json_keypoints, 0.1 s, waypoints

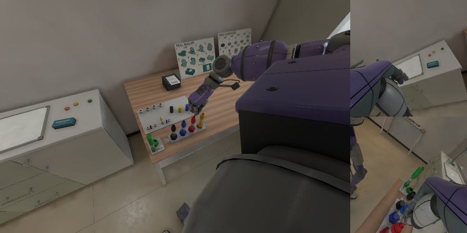R 293 -389 162, 1 0 -100, 27 96 0, 0, tips 14 41 125, 17 51 126, 6 44 68, -10 41 60. L 446 265 445, 0 0 -100, -100 0 0, 96, tips 15 12 123, 21 -106 124, 4 -106 125, -13 -107 122. Base. Head -45 50. Camera 102 -54 579, 45 -45 -77, -71 -71 0
{"right": {"points": [291.9, -389.0, 282.0, 289.9, -399.1, 162.1, 295.4, -379.9, 162.0], "thumb": [14.4, 40.5, 124.8], "index": [16.6, 51.3, 125.6], "middle": [6.3, 43.7, 68.2], "ring": [-9.8, 41.1, 60.5]}, "left": {"points": [446.0, 264.8, 565.1, 388.3, 264.6, 444.9, 504.3, 264.7, 445.2], "thumb": [15.1, 12.0, 123.1], "index": [21.1, -105.7, 124.2], "middle": [4.0, -106.2, 125.3], "ring": [-12.5, -106.9, 121.5]}, "base": [0.0, 0.0, 0.000], "head": [-0.785, 0.873]}

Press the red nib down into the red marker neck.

{"right": {"points": [292.9, -389.7, 283.2, 290.0, -398.8, 163.2, 295.5, -379.6, 163.2], "thumb": [15.5, 48.4, 122.6], "index": [17.6, 43.3, 122.6], "middle": [6.3, 43.7, 66.2], "ring": [-9.8, 41.2, 60.6]}, "left": {"points": [446.1, 264.8, 565.3, 388.0, 264.7, 445.3, 504.0, 264.7, 445.3]}, "base": [-0.1, 0.0, 0.000], "head": [-0.780, 0.872]}
